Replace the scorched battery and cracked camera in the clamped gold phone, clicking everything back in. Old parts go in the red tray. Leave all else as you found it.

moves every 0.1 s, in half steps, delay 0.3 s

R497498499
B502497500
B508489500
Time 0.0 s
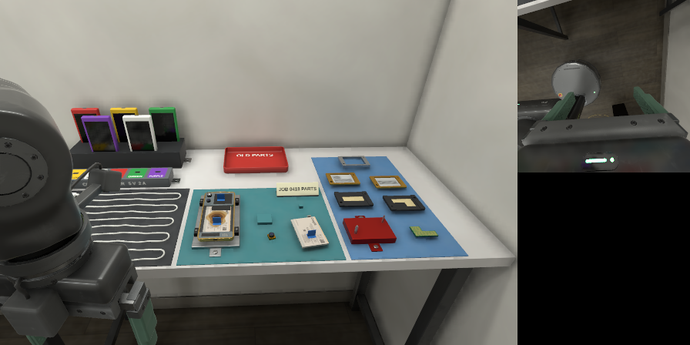C532 R458583298500600500600500493110e393465268

B516479500
B524469500
B530460501
B535454501
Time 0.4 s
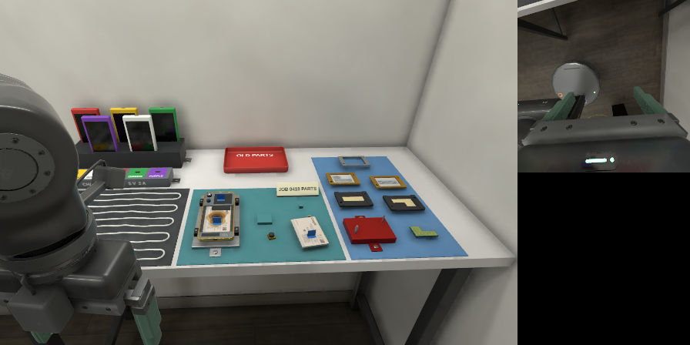C532 R461583300500600500600500493110e397465270

B538450500
B539449500
B538450501
B535454501
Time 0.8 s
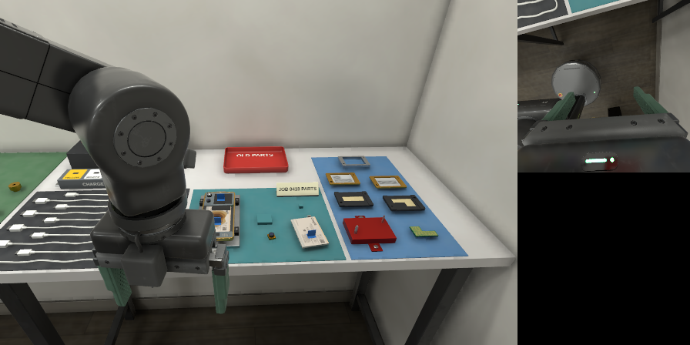C532 R482583314500600500600500493110e417465283

R497500499 B530459500
B525467500
R496498497 B518476500
B510487500
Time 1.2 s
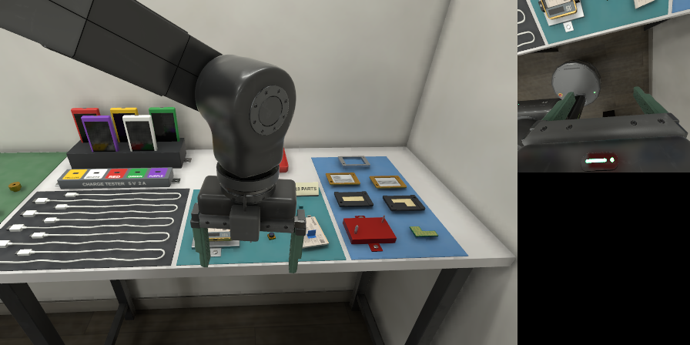C532 R503583328500600500600500493110e438465297

hold
hold
hold
hold
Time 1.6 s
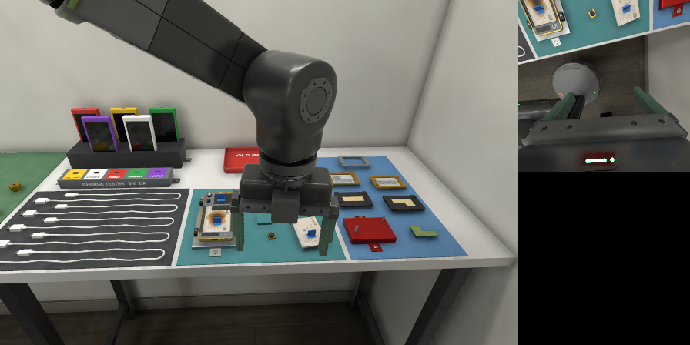C532 R510583332500600500600500493110e445465302

hold
hold
hold
R487500523500514500460
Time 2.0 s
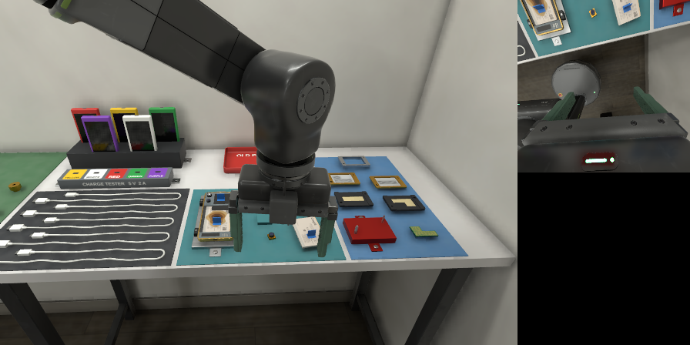C532 R510583332500600500600500493110e445465302

R476504549500528500460
R463506576500542500460
R455508591500550500500
R451508597500556500460
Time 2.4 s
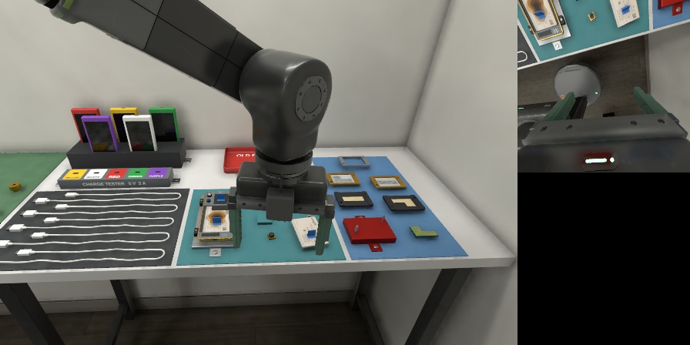C532 R507584337500600500599500483110e445466304

R451508597502558499460
R451506597502558499460
R450508598501556502460
R450508600501556502460
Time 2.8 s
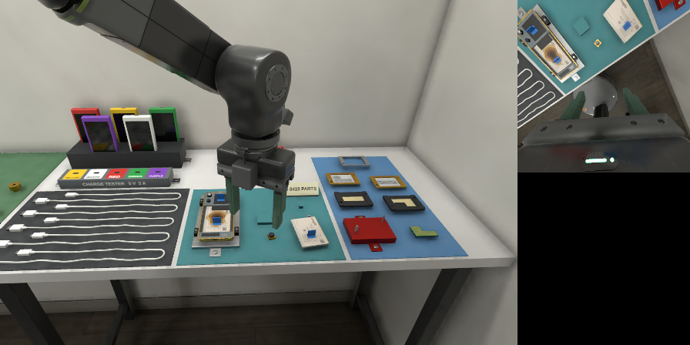C532 R498586357500600500584499446070e443467312

R452508599502558499479
R452510599502558499500
R452512599503556501500
R453520596503556501500
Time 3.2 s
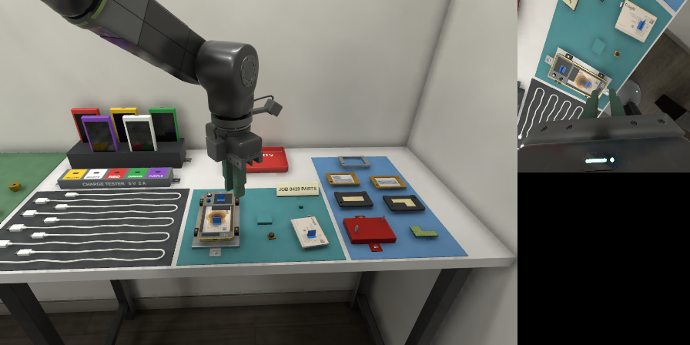C532 R487587378500600499555499417017e441471323

R456528588500552500500
R466536565500540500500
R480538540503524501500
R492524515503512501500
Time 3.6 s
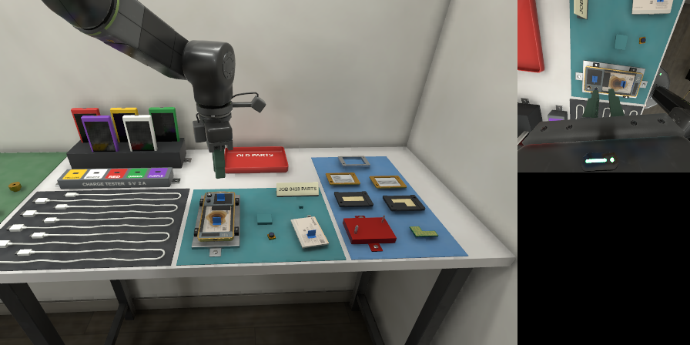C532 R477592399500600499518499402017e439477336

hold
hold
hold
hold
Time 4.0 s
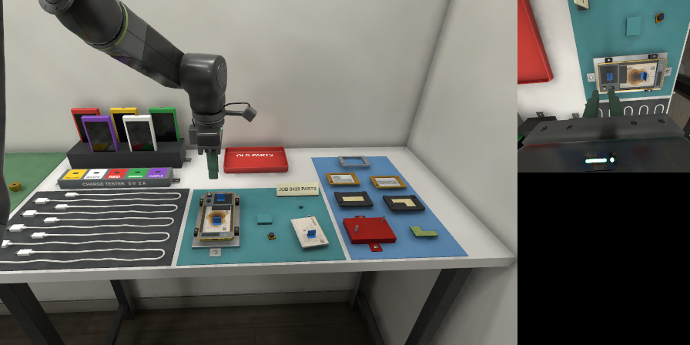C532 R475597404500600500506500400017e439480342

hold
R498498496
hold
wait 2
R506514490
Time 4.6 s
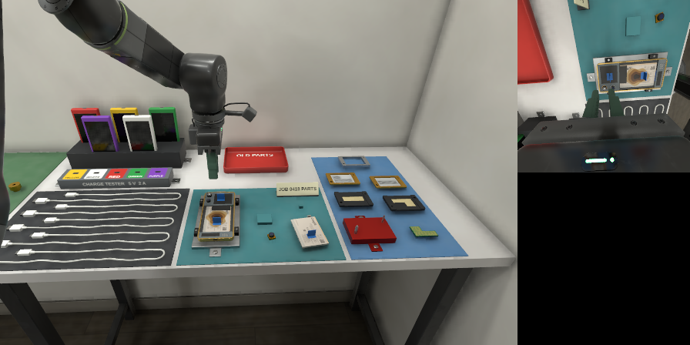C532 R475597404500600500506500400017e439480341

R513532482
R517548480500502500500
R516552483
R510548488
R502536495
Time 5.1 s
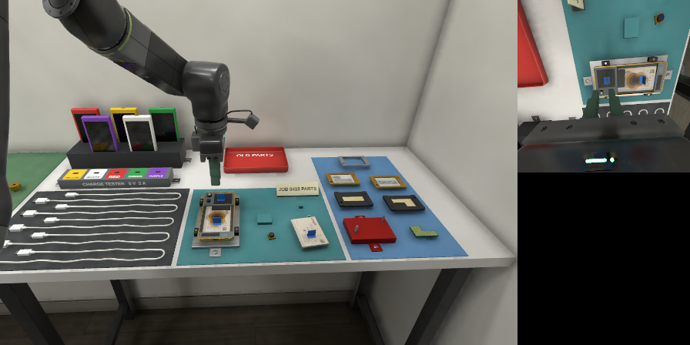C532 R477603401500600500506500400017e441482343

R497520499
R497506499
hold
hold
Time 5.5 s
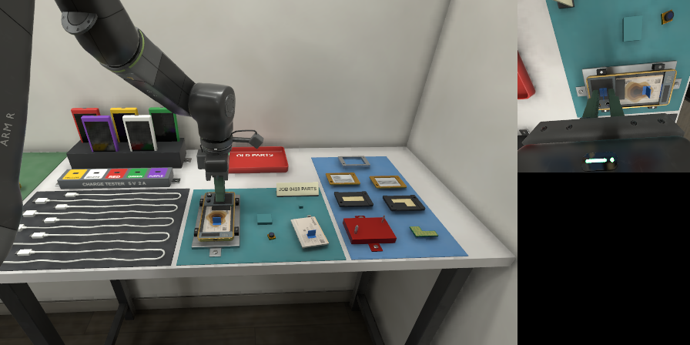C532 R478612400500600500505500400017e443485347

R499498498500500500483
hold
hold
hold
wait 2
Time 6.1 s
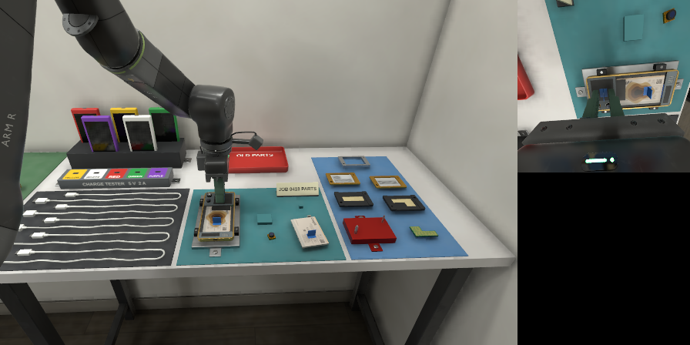C532 R478612400500600500505500400003e443485347

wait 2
R499486498
R498474496
R502456495
R513456491
R548470475
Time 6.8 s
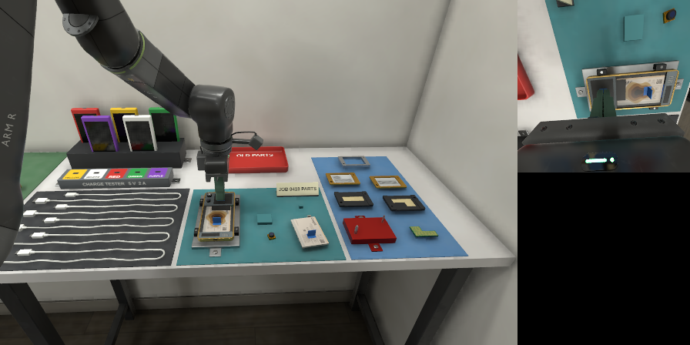C532 R478610400500600500505500400000e443484346

R581486460
R598500449
R596512450
R572536460
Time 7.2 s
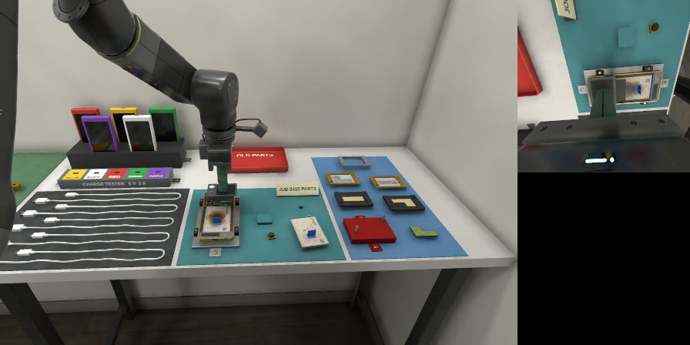C532 R485603397500600500505500400001e447482341

R544556477
R519552488
R504532495
R498512496
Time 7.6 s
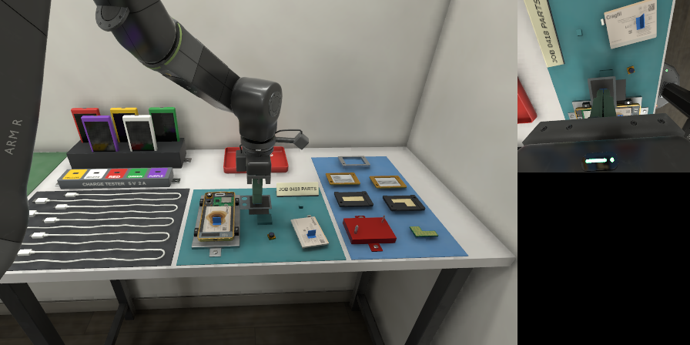C532 R503609388499600500505500400000e457486342

hold
hold
hold
R497498499500500500517
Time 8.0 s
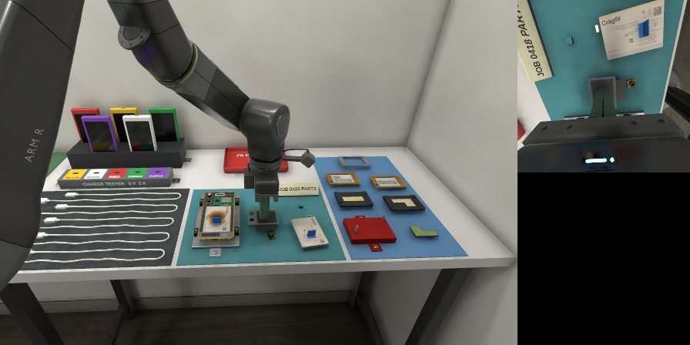C532 R505615387500600500505500400000e459488344

hold
hold
hold
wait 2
R499488498
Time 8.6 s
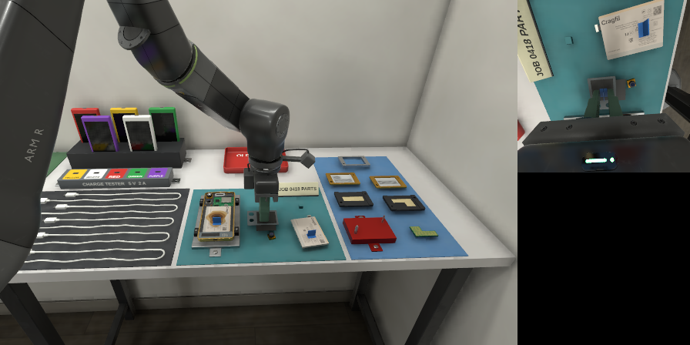C532 R505615387500600500505500400017e459488344

R499466498
R483450493
R459444485
R433456479
R415478474
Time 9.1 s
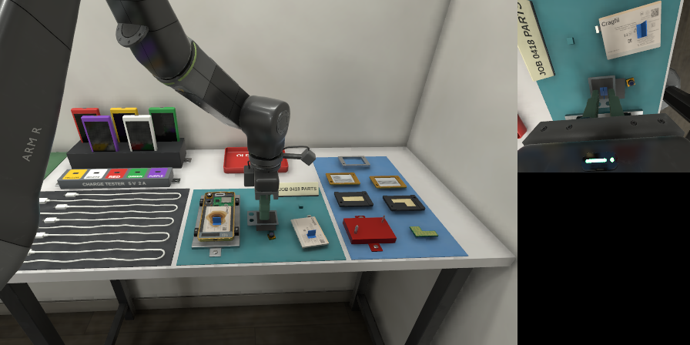C532 R505611387500600500505500400017e457485341

R409504473
R412522474
R434532478500500500500
R464538487
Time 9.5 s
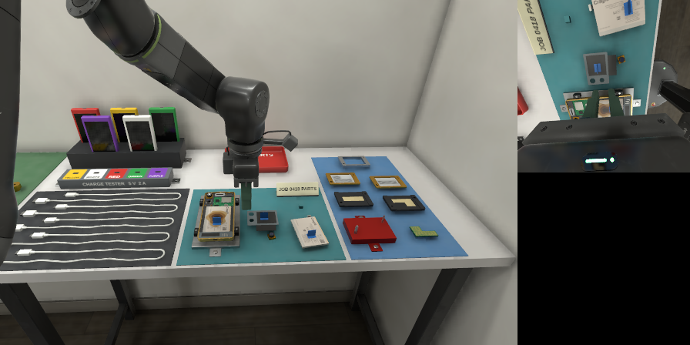C532 R490604383500600500505500400017e446477334

R488532495
R497518499
hold
hold
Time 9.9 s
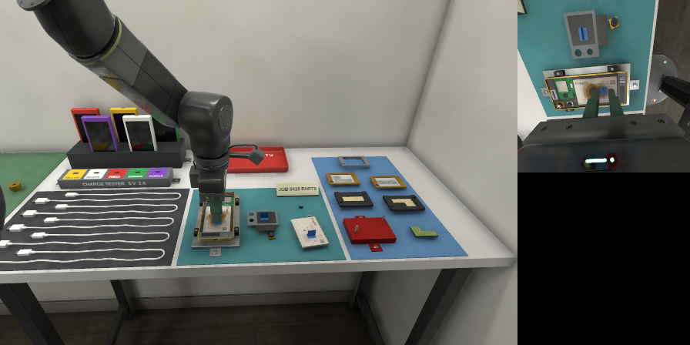C532 R479611379500600500505500400017e444478337

hold
R499498498500500500483
hold
hold
R499498498
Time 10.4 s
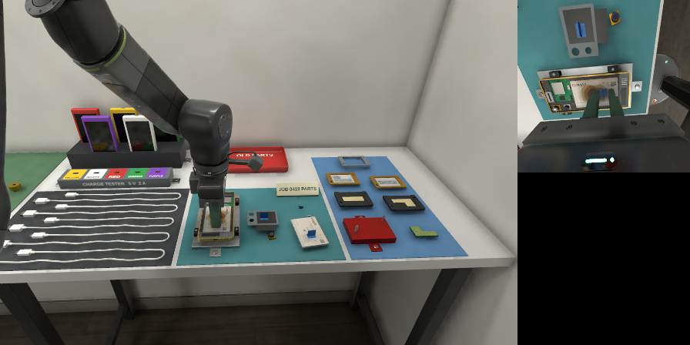C532 R479612379500600500505500400017e444478337

hold
hold
R499488498
R499474498
R499458507
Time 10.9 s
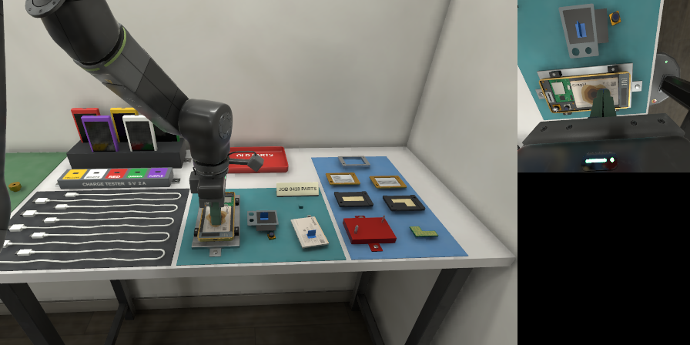C532 R479612379500600500505500400000e444478337

R501454524
R507466557
R511484587
R512496602
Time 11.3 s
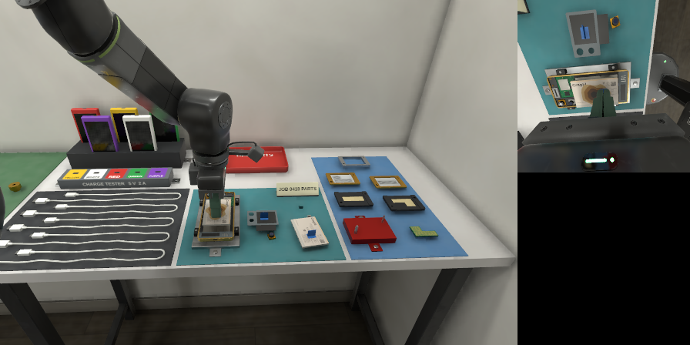C532 R479605382500600500505500400000e442476334

R512500602500502500500
R512500602
R512498602
R512498602
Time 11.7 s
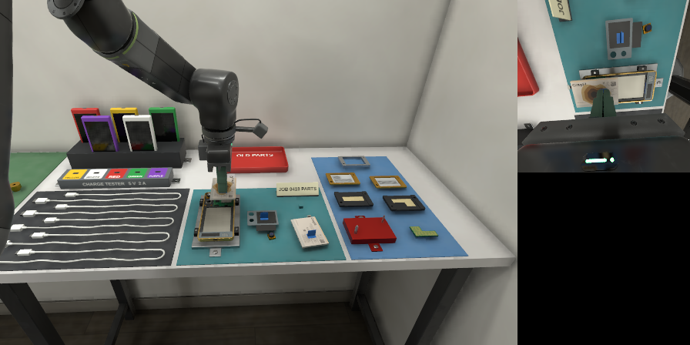C532 R481603402500600499505499400000e443483344

R512498602
R512498602
R512500602502502499500
R513508599
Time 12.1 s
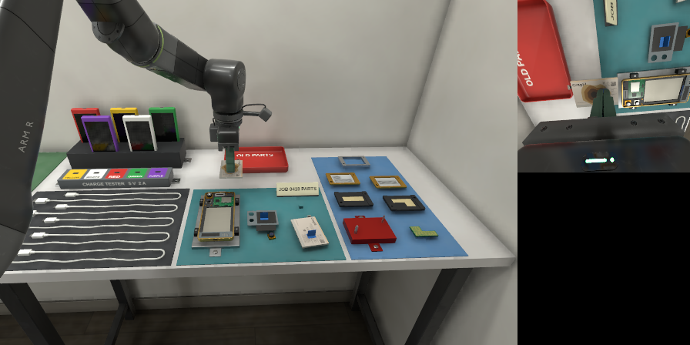C532 R484603424500600499505499400000e445494357

R511522591
R507542566
R503556537
R502546512
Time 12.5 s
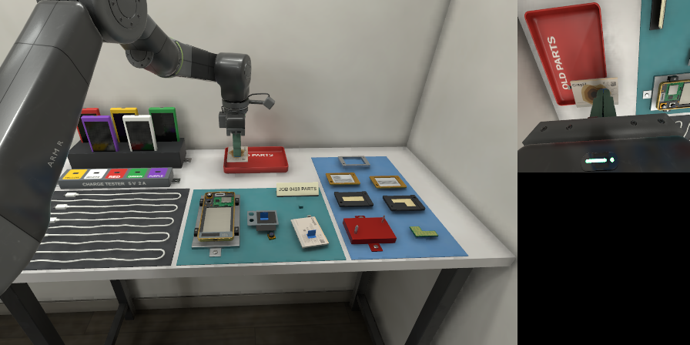C532 R487605445500600499504499400000e447510370

R501528502
R499510498
hold
hold
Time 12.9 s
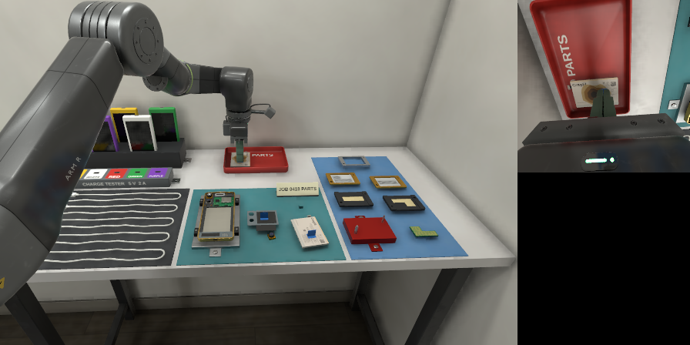C532 R487615450500600500504500400000e448519375

R499498498500500500517
hold
hold
hold
R497494499
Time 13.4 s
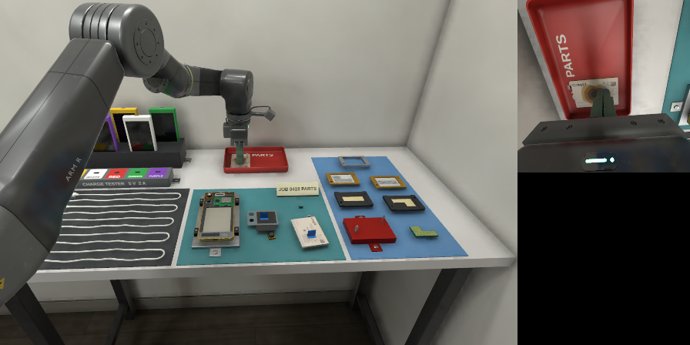C532 R487616450500600500504500400002e448519375

R496474497
R501454493
R516446469502498499500
R529452442500496500500
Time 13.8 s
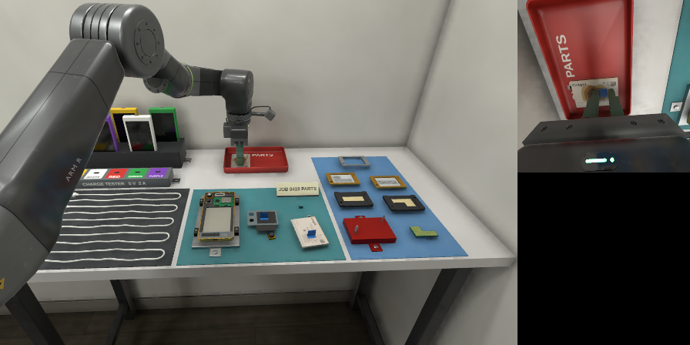C532 R487615450500600500504500400017e448518374

R540468421500496500500
R546488411500496500500
R548498405500494500500
R548498405500494500500
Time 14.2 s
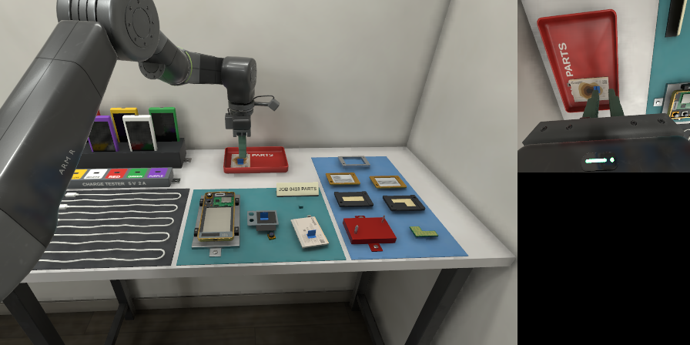C532 R492605442500600500506500400017e450507367

R546498406500494500500
R547498408
R547498408497496499500
R548498405497494499500
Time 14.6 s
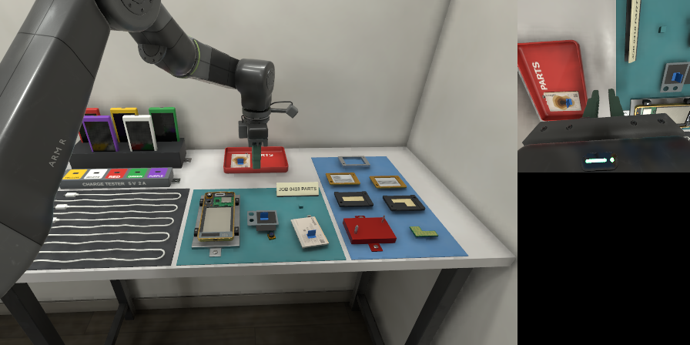C532 R502605423500600501510501400017e456498356

R546498406500494500500
R546498406500494500500
R547498408500494500500
R547498408
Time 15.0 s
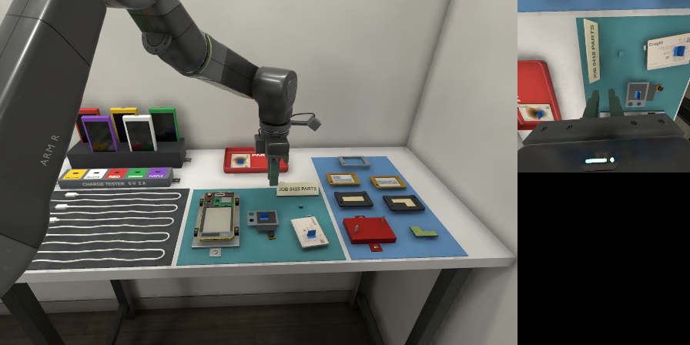C532 R513605403500600500514500401017e461492347

R547498408499496498500
R543500413499494498500
R530510437
R516520462
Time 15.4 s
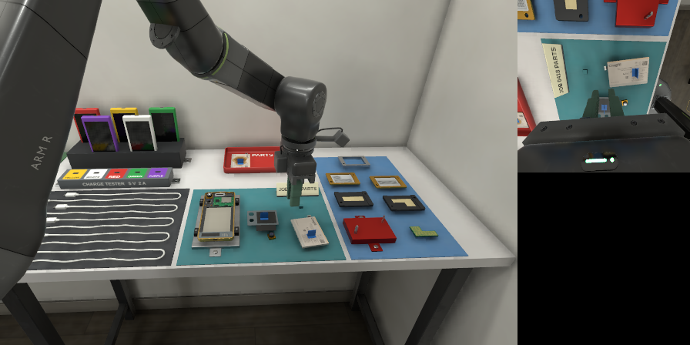C532 R524605384500600500517501401017e467488337

R507516483
hold
hold
R497498499500498500500
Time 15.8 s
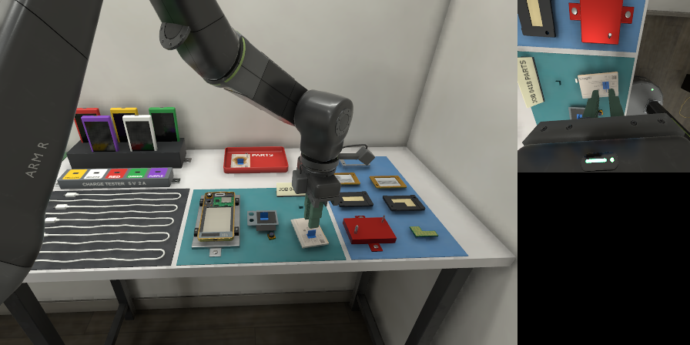C532 R530608372500600500519500402017e471488334

R497498499
R497498499500500500500
R497500499
R499512498
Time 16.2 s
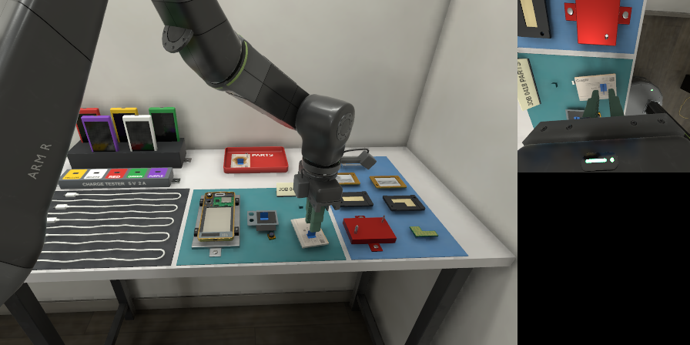C532 R530608372500600500520500402017e471488334

R499524498
R499528498
R500524500
R499514498
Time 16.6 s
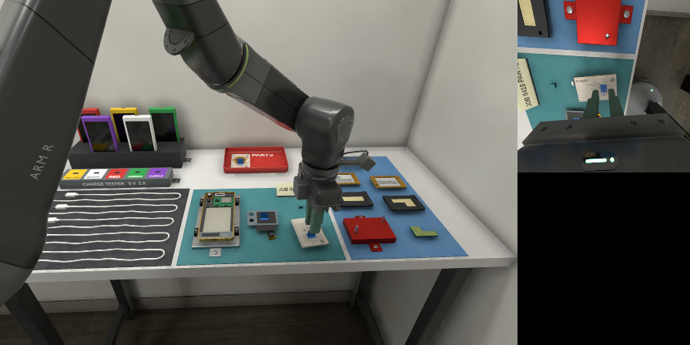C532 R530611372500600500520500402017e472489335

hold
R497498499
hold
hold
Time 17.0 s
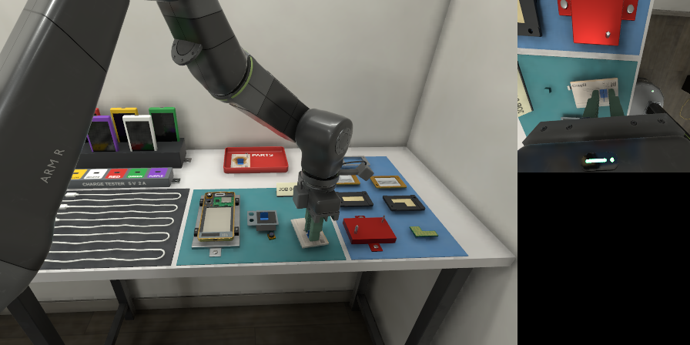C532 R530614372500600500520500402017e473491337

hold
R499498498500500500483
hold
hold
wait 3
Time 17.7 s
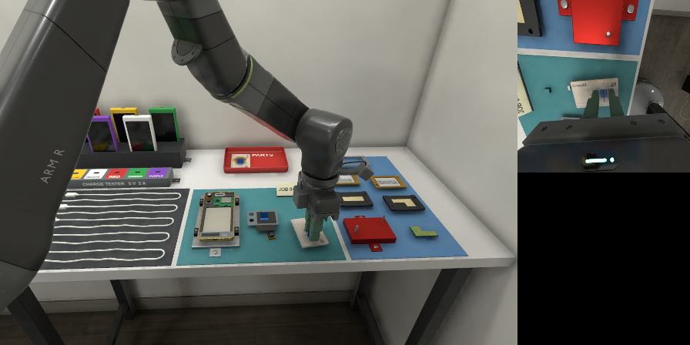C532 R530614372500600500520500402001e473491337

R497486499
R497464499
R480448501
R453446504500504500500
R423458508500506500500
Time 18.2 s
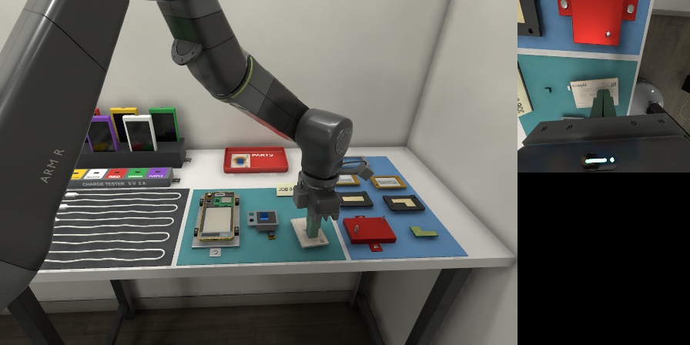C532 R530613372500600500520500402000e472490336

R406480510500508500500
R398494512500508500500
R398498512500508500500
R398498512500508500500
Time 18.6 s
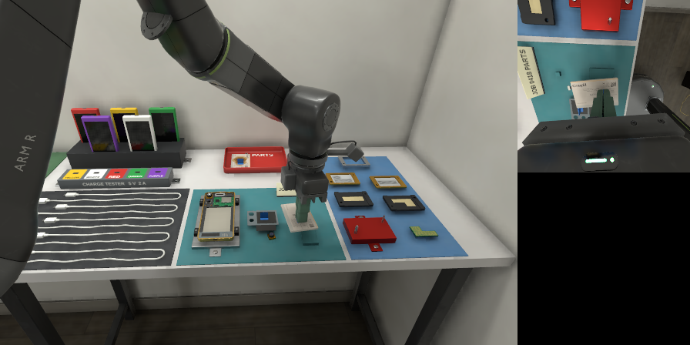C532 R519603374500600500517500401000e461482333

R398500512500508500500
R398504512501508502500
R403510512501508502500
R426522509500506500500
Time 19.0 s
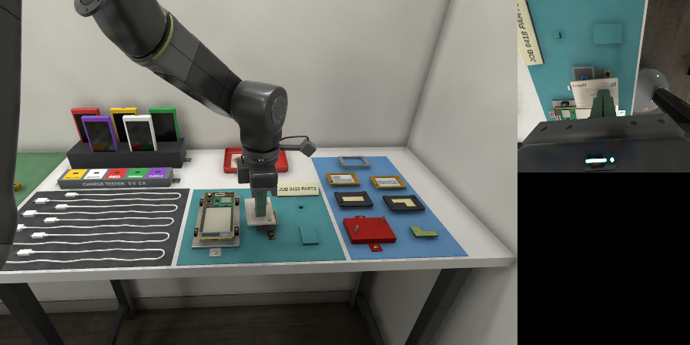C532 R497603377501600500511500401000e449477332

R457534504500504500500
R485532501
R497516499
hold
